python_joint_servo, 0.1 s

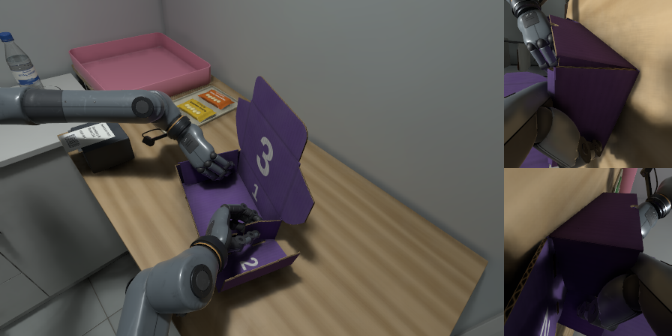R joints -8 23 -41 121 -24 -40 -32, 516 -87 42, 81 -32 -49, 36 93 0, 0, tips 17 39 123, 24 54 124, 6 52 124, -13 52 120. L joints 28 51 -38 104 89 -44 -97, 597 105 28, 64 -26 -72, 36 93 -2, 12, tips 19 -31 123, 25 -60 123, 6 -58 124, -14 -57 120. Torso joints 651. Base. Camera 258 -290 551, 54 46 -70, 70 -71 8
right.servo_j([-0.143, 0.400, -0.707, 2.106, -0.420, -0.700, -0.561])
right.gripper.move(0.000)
right.move_thumb(0.017, 0.039, 0.123)
right.move_index(0.024, 0.054, 0.124)
right.move_middle(0.006, 0.052, 0.124)
right.move_ring(-0.013, 0.052, 0.120)
left.servo_j([0.490, 0.898, -0.668, 1.820, 1.558, -0.766, -1.684])
left.gripper.move(0.012)
left.move_thumb(0.019, -0.031, 0.123)
left.move_index(0.025, -0.060, 0.123)
left.move_middle(0.006, -0.058, 0.124)
left.move_ring(-0.014, -0.057, 0.120)
torso.move(0.651)
base.move(0.000, 0.000, 0.000)

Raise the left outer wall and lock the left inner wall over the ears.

right.servo_j([-0.140, 0.397, -0.708, 2.094, -0.423, -0.692, -0.560])
right.move_thumb(0.018, 0.054, 0.118)
right.move_index(0.023, 0.046, 0.121)
right.move_middle(0.006, 0.046, 0.121)
right.move_ring(-0.013, 0.051, 0.119)
left.servo_j([0.461, 0.885, -0.659, 1.811, 1.562, -0.724, -1.754])
left.gripper.move(0.000)
left.move_thumb(0.019, -0.045, 0.118)
left.move_index(0.025, -0.055, 0.122)
left.move_middle(0.006, -0.053, 0.121)
left.move_ring(-0.014, -0.056, 0.119)
